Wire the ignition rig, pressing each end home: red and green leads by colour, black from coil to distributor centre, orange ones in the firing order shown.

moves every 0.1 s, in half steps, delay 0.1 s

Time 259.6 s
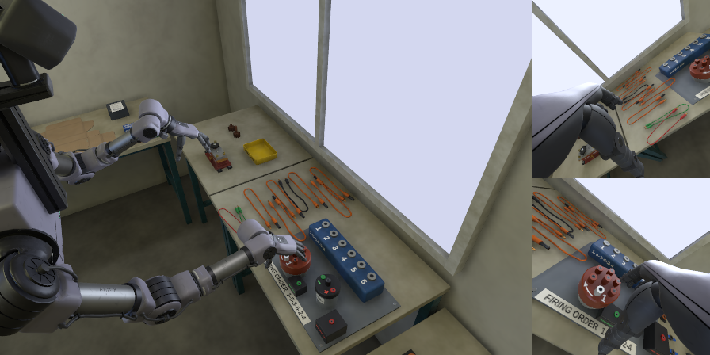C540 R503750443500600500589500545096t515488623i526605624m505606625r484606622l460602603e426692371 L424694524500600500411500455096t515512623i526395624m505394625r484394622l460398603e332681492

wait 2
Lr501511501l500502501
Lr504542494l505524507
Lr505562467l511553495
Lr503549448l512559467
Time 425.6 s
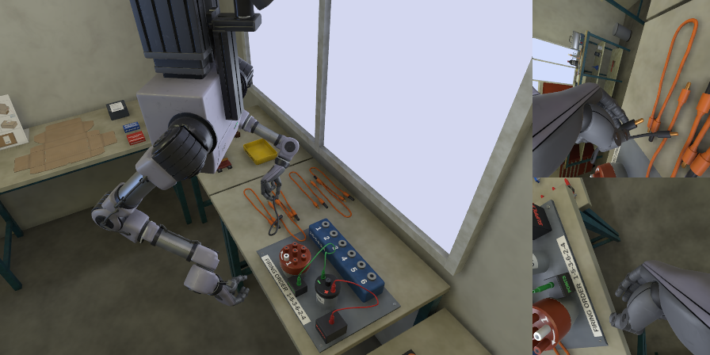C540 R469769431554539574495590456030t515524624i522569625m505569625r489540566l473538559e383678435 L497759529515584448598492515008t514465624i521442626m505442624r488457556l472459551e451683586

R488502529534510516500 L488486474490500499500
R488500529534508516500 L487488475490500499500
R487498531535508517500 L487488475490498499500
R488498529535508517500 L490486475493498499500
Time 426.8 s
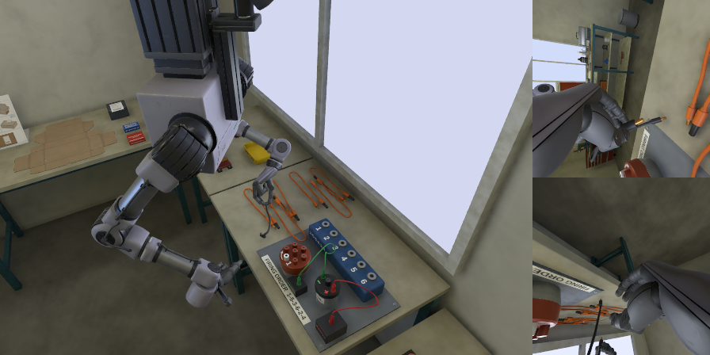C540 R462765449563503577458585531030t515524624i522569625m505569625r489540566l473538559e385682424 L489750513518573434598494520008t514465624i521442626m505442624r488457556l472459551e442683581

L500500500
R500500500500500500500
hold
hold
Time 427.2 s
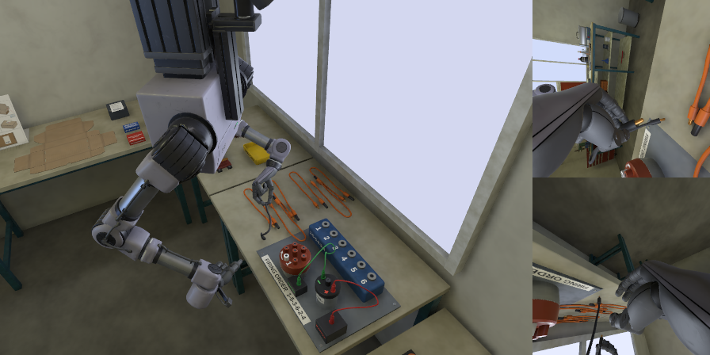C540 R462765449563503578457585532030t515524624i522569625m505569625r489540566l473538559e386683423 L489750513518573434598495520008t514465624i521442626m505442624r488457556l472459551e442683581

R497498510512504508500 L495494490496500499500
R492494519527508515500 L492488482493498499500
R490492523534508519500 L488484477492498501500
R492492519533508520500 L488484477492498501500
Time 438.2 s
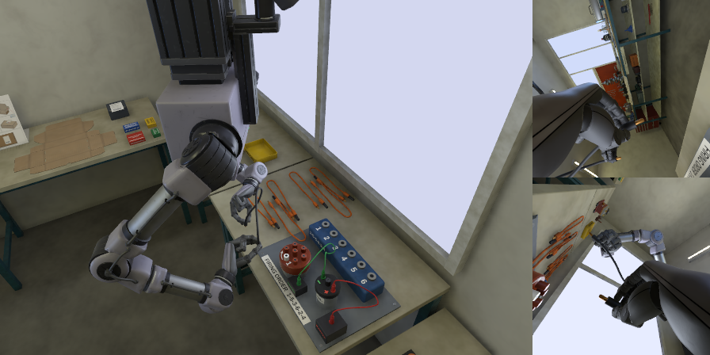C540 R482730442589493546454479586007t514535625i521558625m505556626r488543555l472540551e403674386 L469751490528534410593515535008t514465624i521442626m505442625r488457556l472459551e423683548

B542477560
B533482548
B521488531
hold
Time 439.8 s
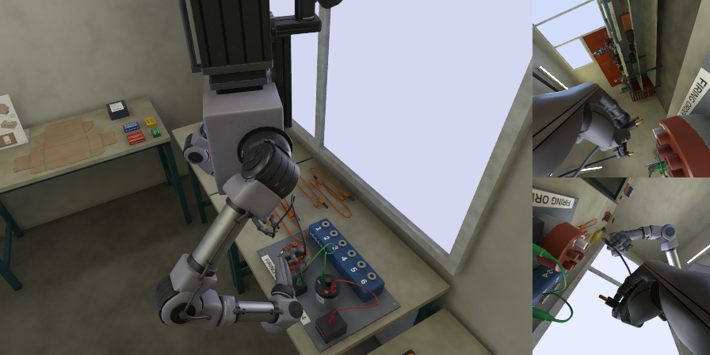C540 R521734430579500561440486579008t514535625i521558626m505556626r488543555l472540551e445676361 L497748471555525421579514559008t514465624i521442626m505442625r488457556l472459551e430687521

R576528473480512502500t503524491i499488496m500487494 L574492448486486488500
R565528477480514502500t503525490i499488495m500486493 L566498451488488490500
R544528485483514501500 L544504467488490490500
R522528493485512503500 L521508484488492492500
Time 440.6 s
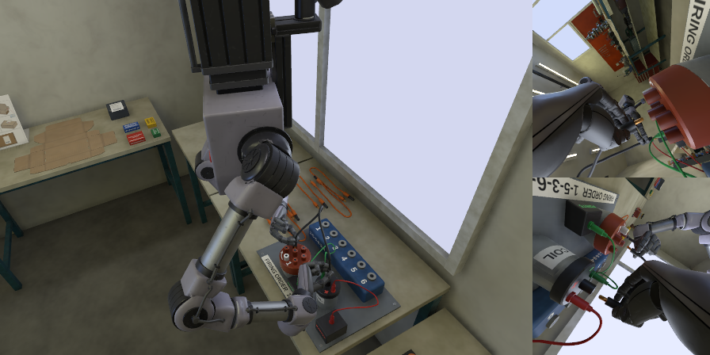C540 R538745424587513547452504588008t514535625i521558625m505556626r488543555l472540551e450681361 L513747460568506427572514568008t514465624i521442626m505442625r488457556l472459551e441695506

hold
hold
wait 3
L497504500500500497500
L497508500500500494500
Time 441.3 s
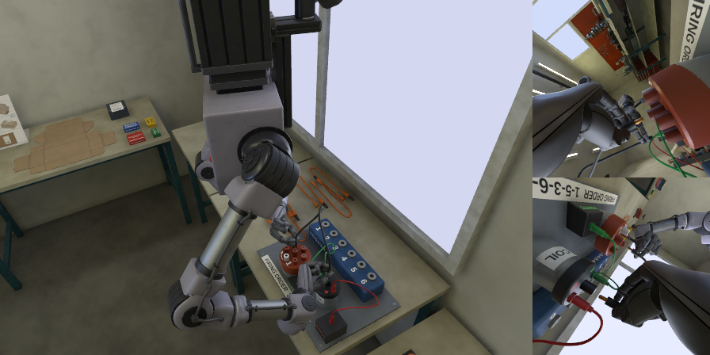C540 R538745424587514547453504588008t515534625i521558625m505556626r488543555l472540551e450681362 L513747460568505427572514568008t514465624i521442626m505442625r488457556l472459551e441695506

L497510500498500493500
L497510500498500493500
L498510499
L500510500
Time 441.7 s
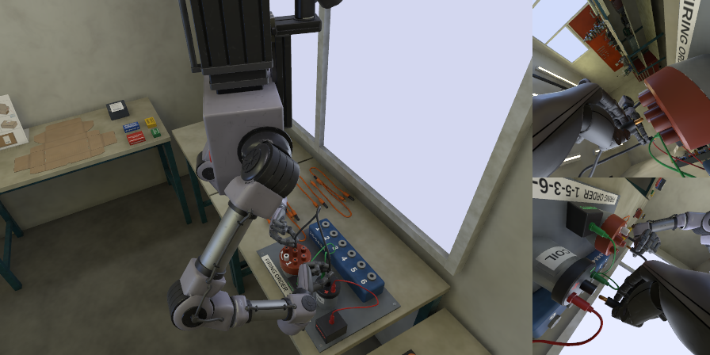C540 R538745424587514547453504588008t515534625i521558625m505556626r488543555l472540551e450681362 L513749460568502427572512568008t514465624i521442626m505442625r488457556l472459551e442696506

L500510500
L500510500
L500510500
L500510500
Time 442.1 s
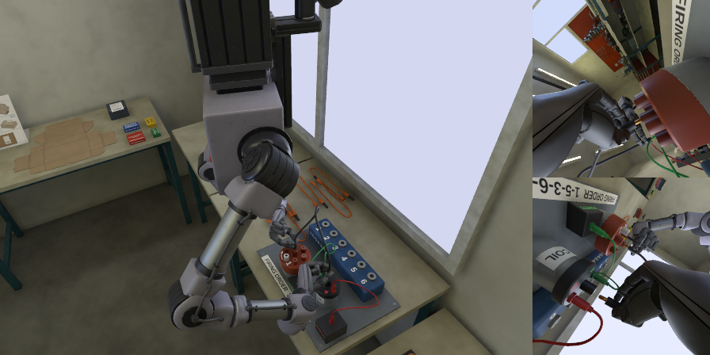C540 R538745425587514547453504588008t515534625i521558625m505556626r488543555l472540551e450681362 L513751460568501427572512568008t514465624i521442626m505442625r488457556l472459551e443696506

L499510502t503482494i499513495m500506497
L499512502t504480493i499515495m500507497
L499510502t504478492i499516494m500509496
L500494500t504477491
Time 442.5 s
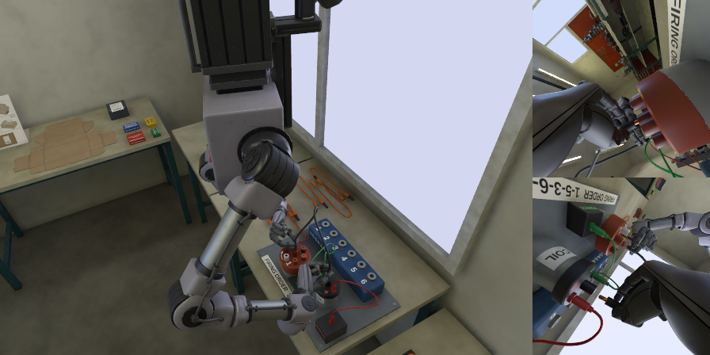C540 R538746424587514547452504588008t515534625i521558625m505556626r488543555l472540551e450681362 L513753460568501427572512568008t513465624i521442626m505442625r488457556l472459551e444697506

hold
Li499516494
hold
hold
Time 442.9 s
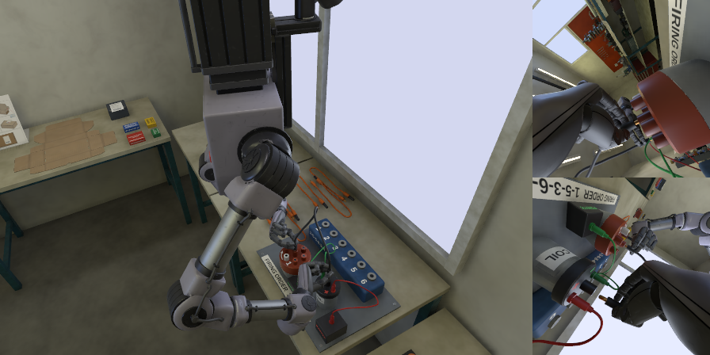C540 R538746424587514547452504588008t515534625i521558625m505556626r488543555l472540551e450681361 L513752460568502427572512568007t513464624i521442627m505443625r488457556l472459551e444697506

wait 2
L499502502t506467485i498521491m500514493
L497508503t507463481i498524489m500516491
L499514504t507462480
L499516504t507465483i498523490m500515492
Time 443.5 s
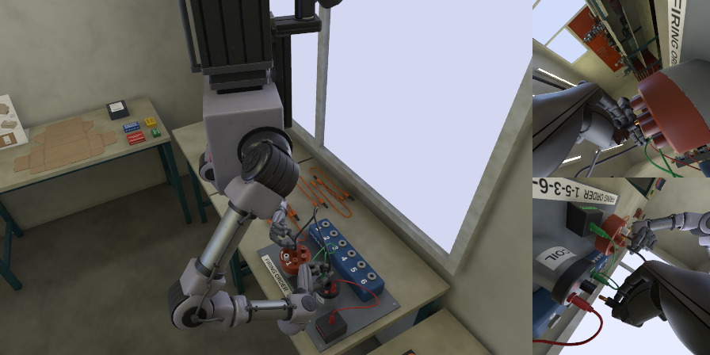C540 R538745424587514547452504588008t515534625i521558625m505556626r488543555l472540551e450681361 L513752460568501427572512568007t513464624i521442626m505443625r488457556l472459551e444697506

L499514504t507462480i498525489m500517491
Lt508462480
L499512504
L500512503i498526488m500518490
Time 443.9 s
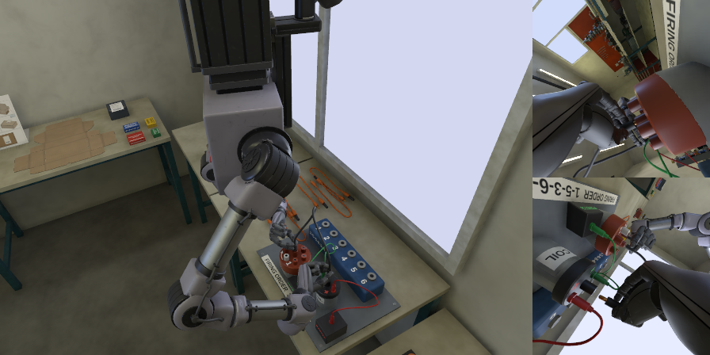C540 R538746424587514547452504588008t515534625i521558625m505556626r488543555l472540551e450681362 L513754461568500427573512568006t512463624i521442627m505442625r488457556l472459551e445697507

L500512503
L499512502
hold
L500512503
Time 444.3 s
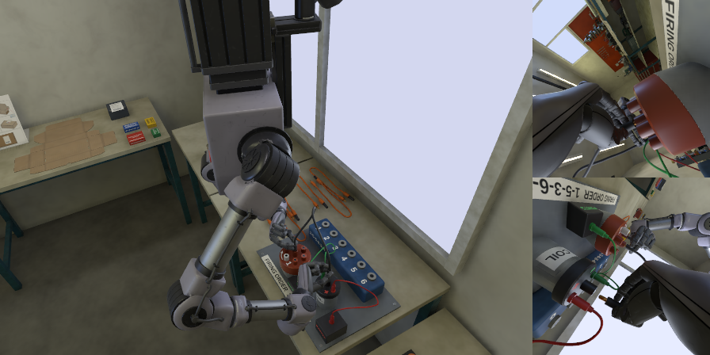C540 R538746424587514547452504588008t515534625i521558625m505556626r488543555l472540551e450681362 L513754461568500427573512568006t511463624i521442627m505442625r488457556l472459551e445698507

hold
hold
L499514502
L496514502
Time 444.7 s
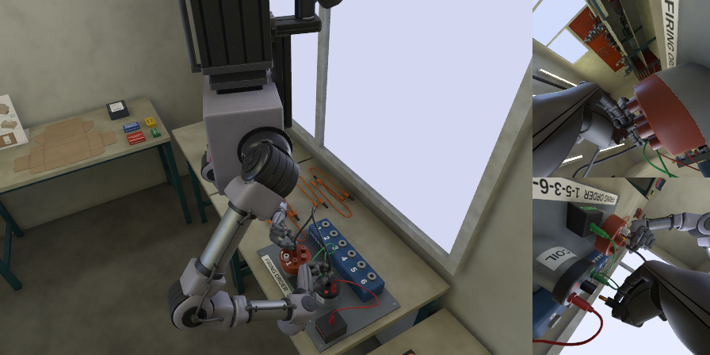C540 R538746424587514547452504588008t515534625i521558625m505556626r488543555l472540551e450681362 L513754461568500427573512568006t511462624i521442627m505442625r488457556l472459551e445698507

L496516502
hold
L499514502
L497514503
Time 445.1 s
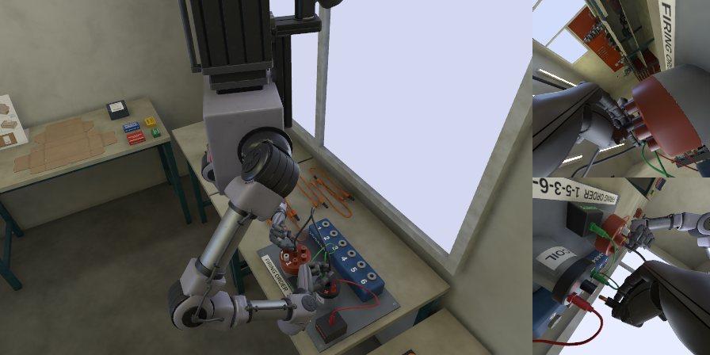C540 R538746424587514547452504588008t515534625i521558625m505556626r488543555l472540551e450681362 L512755461568500427573512568006t511463624i521442627m505442625r488457556l472459551e446698507

L496516502
hold
L496516502
hold
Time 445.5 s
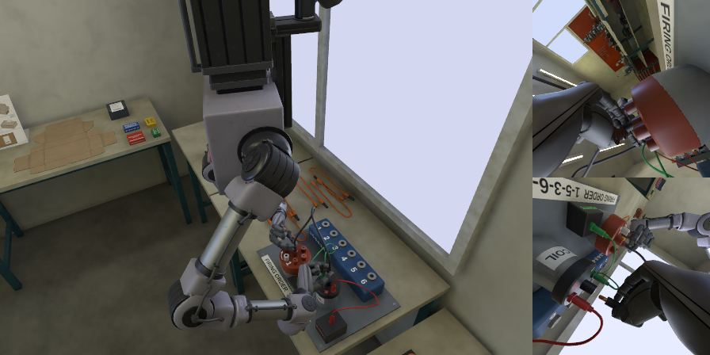C540 R538746424587514547452504588008t515534625i521558625m505556626r488543555l472540551e450681362 L512755461568499427573512568006t511462624i521442627m505442625r488457556l472459551e446698507

hold
R500500500502500501500
R498504499506500502500
R498506499507500504500
R497508500507500504500
R497508500506500502500
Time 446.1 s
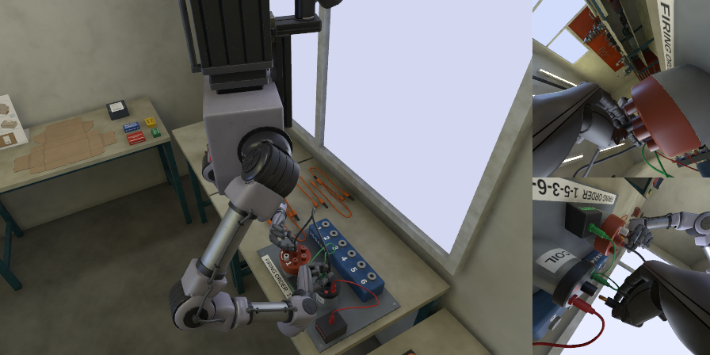C540 R538746424587514547452501588008t515534625i521558625m505556626r488543555l472540551e451682361 L512755461568499427573512568006t511462624i521442627m505442625r488457556l472459551e446698507

R497508500506500502500
R500508500
R500510500
R500510500
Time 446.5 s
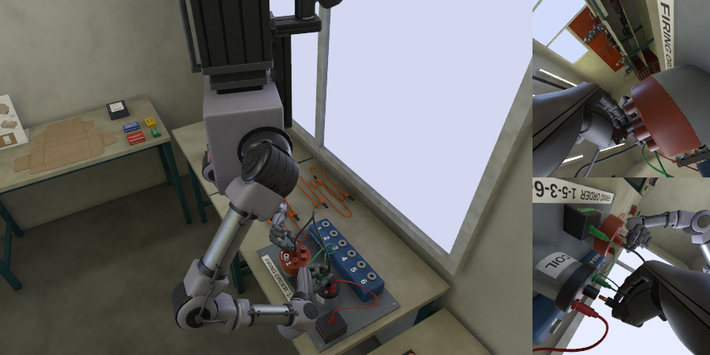C540 R537748424587513547452497588008t515534625i521558625m505556626r488543555l472540551e452683362 L512755461568499427573512568006t511462624i521442627m505442625r488457556l472459551e446698507

R500510500
R500510500
R500512500t502520493
R498510499t503522492i499489496m500488494
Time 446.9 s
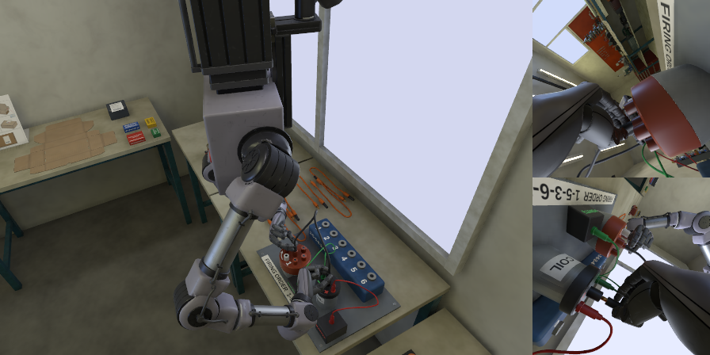C540 R538750424587513548452497588008t514534625i521558625m505556627r488543555l472540551e452684363 L512755461568499427573512568006t511462624i521442627m505442625r488457556l472459551e446698507

R500500500500500500500t504524491i499488496m500486493 L500500500500500500500
R500496500t504525490
R500496500i499488495
hold
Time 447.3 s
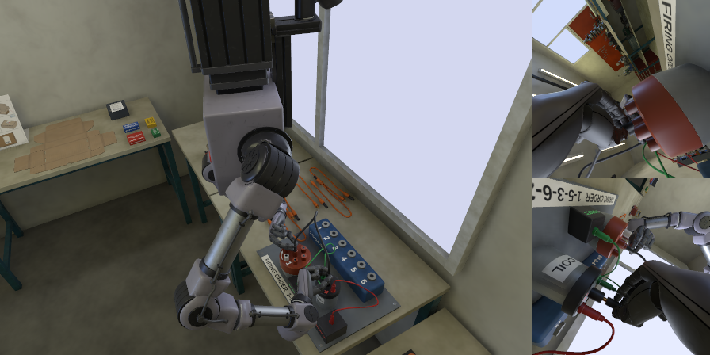C540 R537750424587513548452497588007t514535625i521558626m505556627r488543555l472540551e453685364 L512755461568499427573513568006t511463624i521442627m505443625r488457556l472459551e446698507

hold
hold
R500500500
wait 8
Rt503524491r500500501
Rt503516494i500494497m500493495r500499503l500499503
Rt501503498i500502499m500502497r500499506l500499505
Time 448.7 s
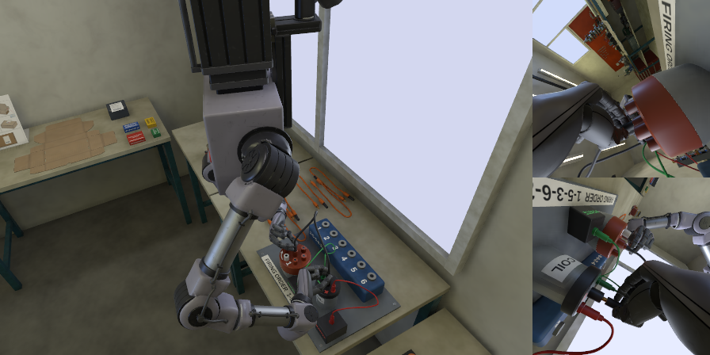C540 R537750424587513548452497588007t514535625i521558625m505556627r488543556l472540551e453685364 L512755461568499427573513568006t511463624i521442627m505443625r488457556l472459551e446698507

Rt501496500i501506500m500507499r500498509l501498507
Rt501495500m500507499r500498507l500498506
Rt501495500i500504500m500505500
Ri500501500m500502500
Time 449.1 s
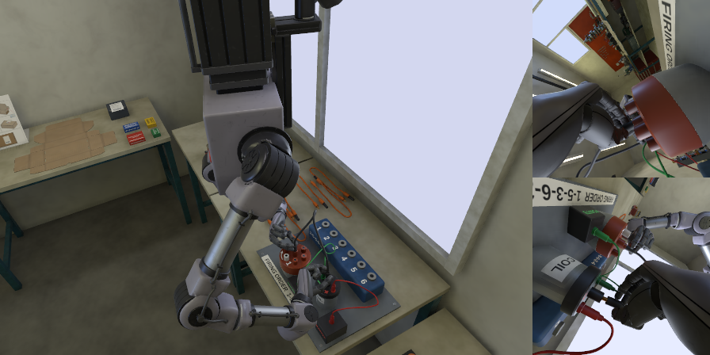C540 R537750424587513548452497588016t515532624i522563625m505563625r489540565l473538558e453685364 L512755461568499427573513568006t511463624i521442627m505443625r488457556l472459551e446698507

Rt500499500m500500501
hold
R503500503t500501500m500499500
R506500502t500502500i500499500m500497499
Rt500504500i500496500m500494499
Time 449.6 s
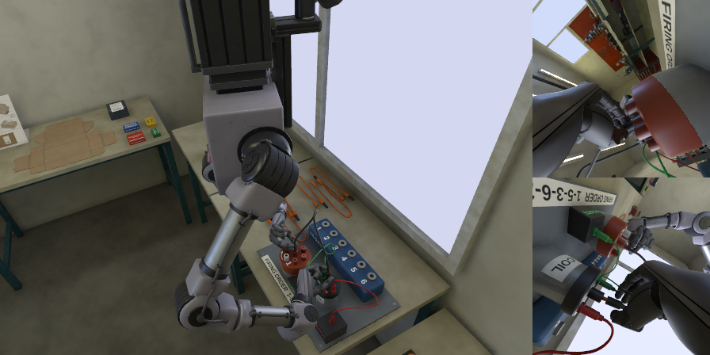C540 R537750424587513548452497588020t515529624i522564625m505564626r489540566l473537559e453685364 L512755461568499427573513568006t511463624i521442627m505443625r488457556l472459551e446698507

Rt500504500m500495500
Rt500504500i500496500m500496500
Rt500504500i500501500m500502500
Rt500501500i500499500m500499500
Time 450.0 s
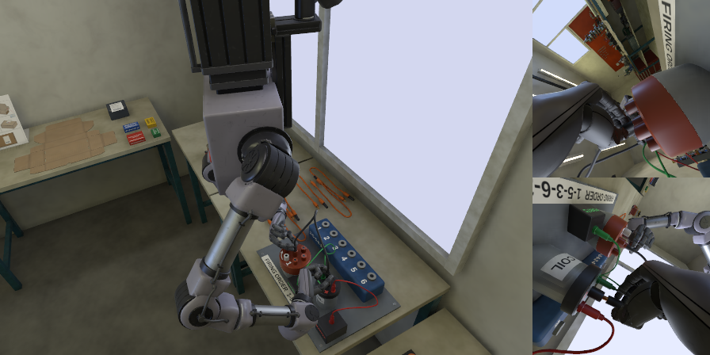C540 R538750425587513548452497588012t515534624i522561625m505559625r489540566l473537559e453685364 L512755461568499427573513568006t511463624i521442627m505442625r488457556l472459551e446698507

Rt501512496i499493498m500492497r500500499l500500499
Rt502523490i499486495m500486494r500500497l500500497
Rt503529486i499484494m500484492
Rt504528487r500500497l500500497
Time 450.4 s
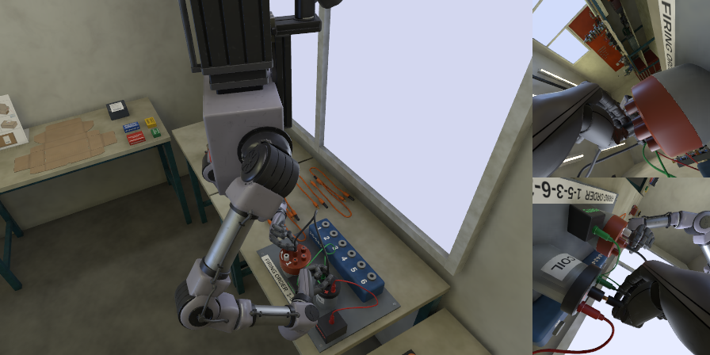C540 R538750425587513548452497588009t515536624i522560625m505558625r489540564l473537558e453685364 L512755461568499427573513568006t511463624i521442627m505442625r488457556l472459551e446698507

Rr500500497l500500498
Rl500500498
Rt504528487i499484494r500500497l500500498
hold
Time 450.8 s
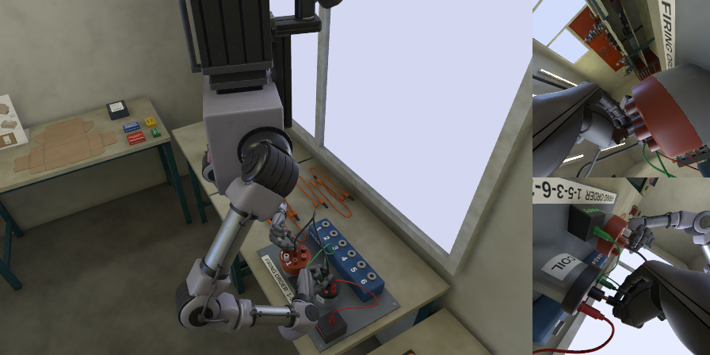C540 R538750425587513548452497588008t515537623i522560625m505558625r489540560l473537555e453685364 L512755461568499427573513568006t511463624i521442627m505442625r488457556l472459551e446698507

Rr500501497l500501498
R500502500t505535482i498480492m500481490
R500506500t506538479i498479491m500479489
R498512499i498478491r500501499l500501499
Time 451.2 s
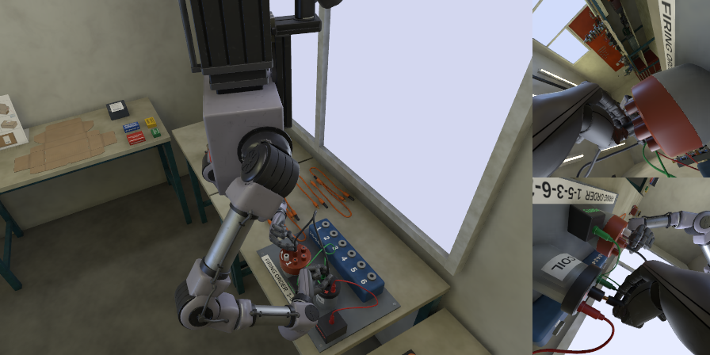C540 R538750425587513548452497588007t515537624i522560625m505558625r488541558l473538553e453685364 L512755461568499427573513568006t511463624i521442627m505442625r488457556l472459551e446698507

R500516497t507539478
R500514497r500502499l500501499
R500516497
R498518496i498477490m500478488l500501499
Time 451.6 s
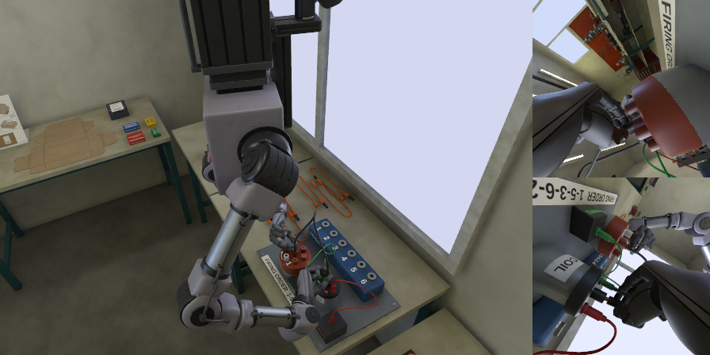C540 R538751425587512548452496588007t513537623i522559625m505558625r488542556l472539551e454686364 L512755461568499427573513568006t511463624i521442627m505442625r488457556l472459551e446698507

R498520496
hold
R500520494
hold
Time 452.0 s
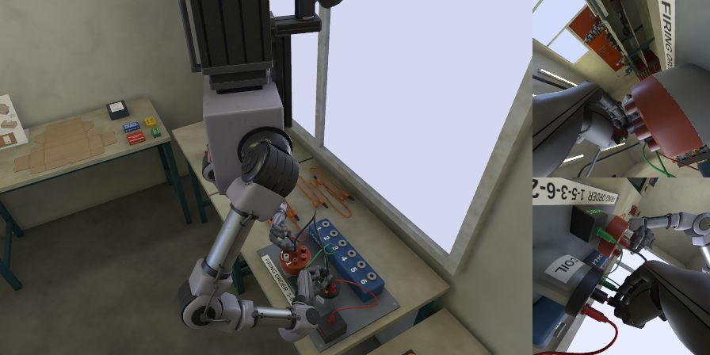C540 R538752425587511548452496588007t512537623i521559625m505558626r488543556l472540551e454686365 L512755461568499427573513568006t511463624i521442627m505442625r488457556l472459551e446698507

hold
hold
Rt509541477m500477487
R498520493t509542475i498476488m500476486
R499522492i498475488
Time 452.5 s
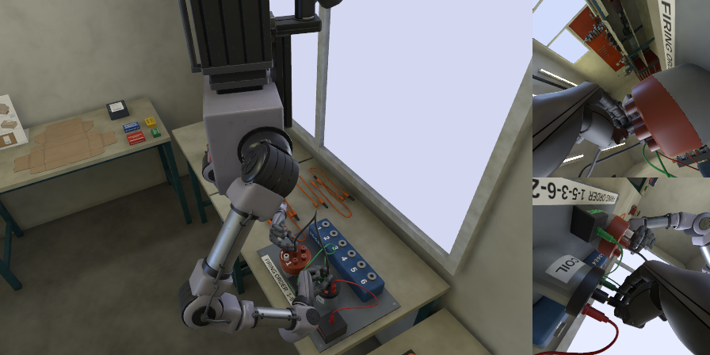C540 R538752425587511548452496588007t511537623i522559625m505558626r488543556l472540551e454686365 L512755461568499427573513568006t511463624i521442627m505442625r488457556l472459551e446698507

Rt510542475m500475486
hold
R499522492
hold
R499524492
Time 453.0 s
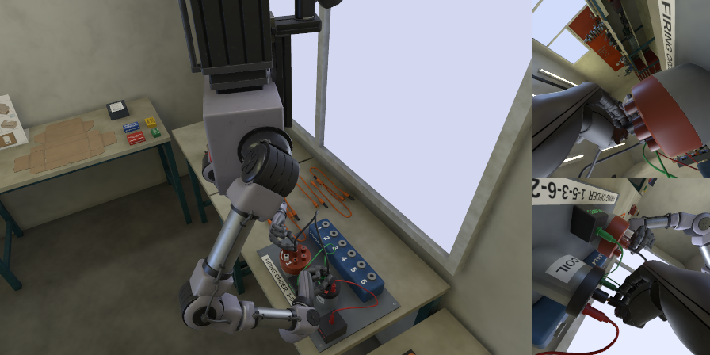C540 R538752425587511548452495587007t511538623i522559625m505559626r488543556l472540551e455687365 L512755461568499427573513568006t511463624i521442627m505442625r488457556l472459551e446698507

hold
hold
hold
hold
